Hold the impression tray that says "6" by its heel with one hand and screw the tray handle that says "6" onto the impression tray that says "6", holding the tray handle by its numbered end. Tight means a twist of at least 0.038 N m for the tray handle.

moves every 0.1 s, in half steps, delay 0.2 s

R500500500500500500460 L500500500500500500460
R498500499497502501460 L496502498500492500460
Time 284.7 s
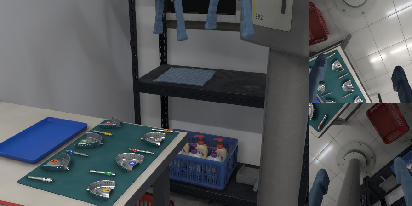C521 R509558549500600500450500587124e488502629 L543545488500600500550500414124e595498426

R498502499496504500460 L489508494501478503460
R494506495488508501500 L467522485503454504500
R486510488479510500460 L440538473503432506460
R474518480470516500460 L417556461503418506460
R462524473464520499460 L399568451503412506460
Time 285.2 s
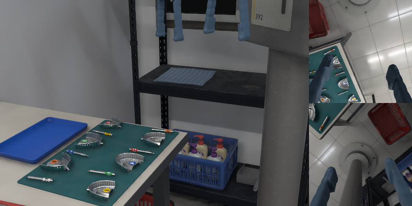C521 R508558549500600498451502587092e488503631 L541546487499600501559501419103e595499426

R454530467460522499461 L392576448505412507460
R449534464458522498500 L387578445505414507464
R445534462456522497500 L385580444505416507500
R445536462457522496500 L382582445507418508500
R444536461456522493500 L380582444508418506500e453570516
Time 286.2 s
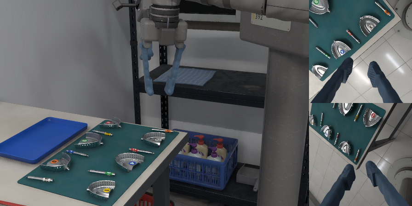C521 R489571535497584447479552583022e491530651 L496576467490599504596508526030e580522430

R444534464455518487500 L384588446511420506500
R446532465455518487500 L386588447512418507500
R453528469457516487500 L390588447512416507500
R461522475459514488500 L394588449514416507500
R471516482467512489500 L411582458513424505500
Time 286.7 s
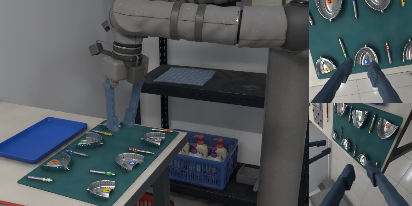C521 R478578527495566425494575566022e496543658 L473593456485599505567506574030e567533440

R482510491475508491500 L434570470511440506500
R489504494485506494500 L460546481507460504500
L480526492
hold
R500498500497500501500
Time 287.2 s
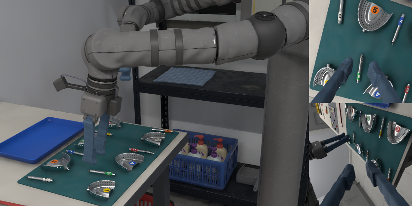C521 R474580525494551414504586551022e500552661 L459607449481598507530499595030e554540455

L498500499
hold
hold
L506512501498504499488
L512524502497506496500
L516538504497506496500
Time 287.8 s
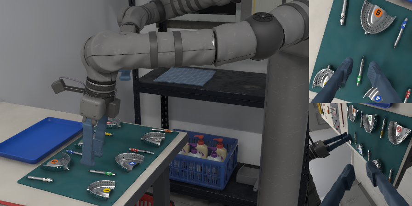C521 R473580524493550414504587550022e501553661 L458608449480598506528500596030e554541456

L514540503
L510532503
L504516500500502500500
hold
hold
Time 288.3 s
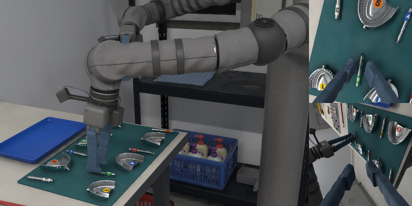C521 R474580524493550414504587550022e501553661 L460614449482598505531500595018e555544455

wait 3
L499502502
L499506502
L499508502
L499510502
L500508500
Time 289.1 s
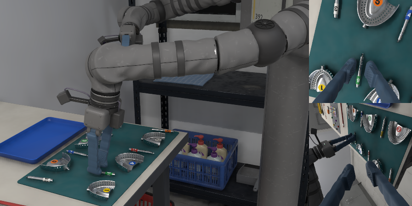C521 R474580524493550414504587550022e501553661 L461615449482598506531500595018e555544456

L500508500
L500508500
L500510500
L500510500
L500510500
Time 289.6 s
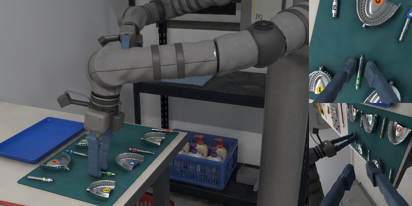C521 R474580524493550414504587550022e501553661 L460616449482598506531500595018e555545456

L500500500
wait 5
L500504500
L500508500
hold
L500510500500500500489
hold
hold
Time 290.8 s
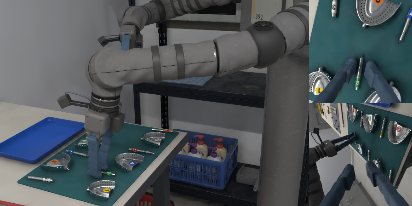C521 R474580525493550414504587550022e501553661 L460617450482598506531500595017e555545456

hold
L500508500500500500500
hold
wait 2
L499508502501496498500
L494508503501488498500
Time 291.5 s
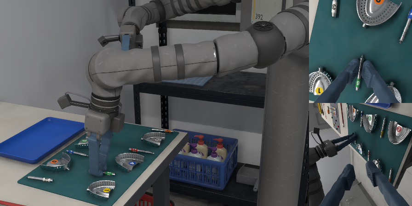C521 R474580525493550414504587550022e501553661 L460617449482598505531501595006e555545456

L486508509501474498500
L478506516500456500500
L472508524500432500500
L471508530500410500500
L479508536500390500500
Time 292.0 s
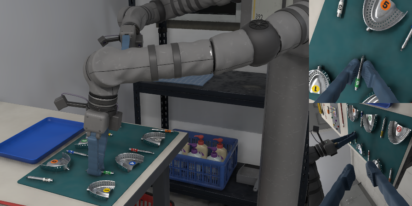C521 R474580524493550414504587550022e501553661 L459617450482598503516500599006e553545459

L488508541501380498500
L502508544502382496500
L512508547505392496500
L523508546506412492500
L528508546510434489500
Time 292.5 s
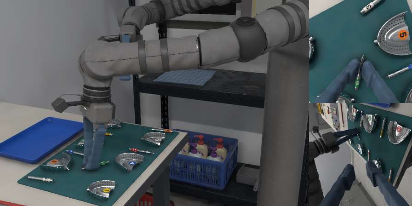C521 R474580525493550414504587550022e501553661 L456617457486599491446500584006e548544467

L529508547514458487500
L529508549516478486500
L525508547515496488500
L520508540513508489500
L515508533509512491500
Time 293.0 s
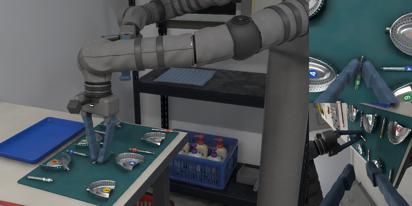C521 R474580524493550414504587550022e501553661 L460617465496600495419500559006e546544471

L510510523507512495508
L507510517
hold
hold
L500510509501502498488
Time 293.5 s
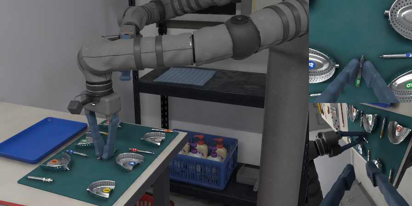C521 R474580524493550414503587550022e501553661 L463618470500600499423500564010e546544472

hold
hold
hold
hold
hold
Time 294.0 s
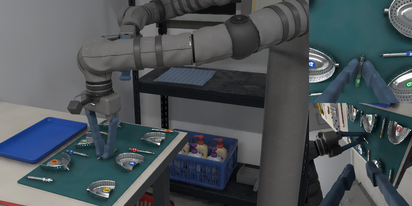C521 R474580525493550414504587550022e501553661 L463618470500600500424500565006e546544472

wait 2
L498508508
L494508511
L491508513
L487506516
L488492514
L493472512502498501500
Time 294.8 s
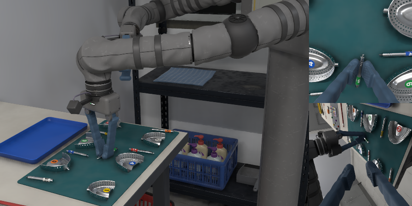C521 R474580524493550414503587550022e501553661 L463618471500600500424501565005e545544474

L503438524512488499500
L513410541522474498500
L525404569532460494500
L533412592541450490500
L539426611547446484500
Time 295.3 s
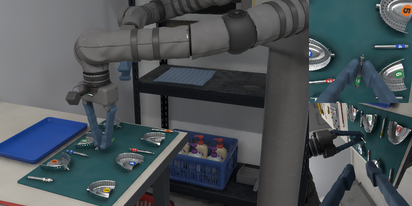C521 R474580524493550414504587550022e501553661 L461611475500600504420498561005e545541472

L541438619549444480500
L540444622549446476500
L537450619547448475500
L530460602538460479500
L521470576526472484500
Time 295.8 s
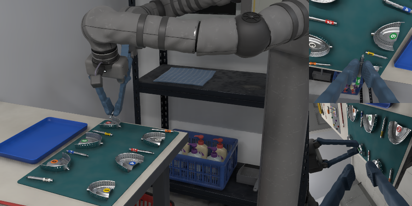C521 R474580524493550414504587550022e501553661 L468596496502594533404493527005e549542464

L512480547
L506490523507494495500
hold
hold
hold
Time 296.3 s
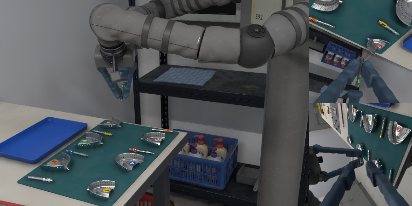C521 R474580524493550414504587550022e501553661 L473590510504587549400500508005e551547463

R500508487500500500497
R498518474
R499528459
R497532453
R498526461502500501497
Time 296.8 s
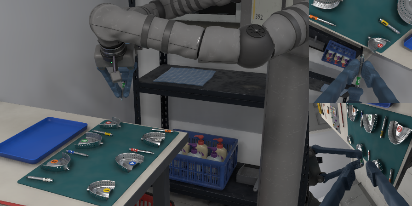C521 R474581523493550414504587550022e500554660 L473590511504587550400500507005e551547463

R499518472
hold
R498504495500500500481
hold
hold
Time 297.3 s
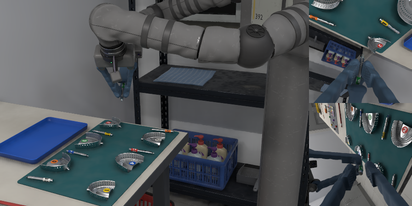C521 R473586516493550414503586550019e498557653 L473590511504587550400500507005e551547463

R500500500
hold
hold
L500500500500500500518
hold
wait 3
